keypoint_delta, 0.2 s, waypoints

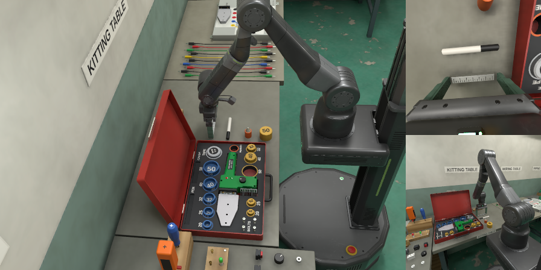R -66 1167 1170, 0 100 0, -13 0 -99, 110. Base. Camera 1191, -7 72 69, 100 9 0

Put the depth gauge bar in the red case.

R501504500500500500500500500 B500500500
